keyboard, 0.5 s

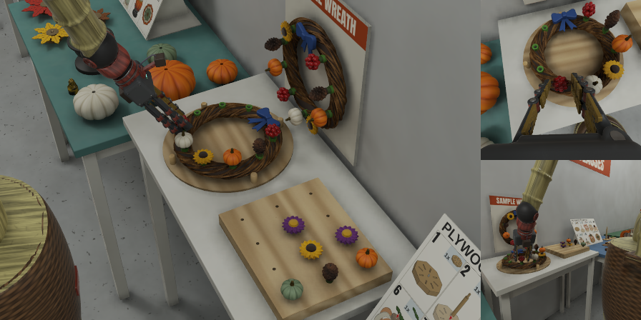R -188 1107 1311, 54 83 11, 21 -1 -98, 47. Base. Camera 1151, -2 69 72, 100 3 0

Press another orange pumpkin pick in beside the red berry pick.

> d4 r45 s4
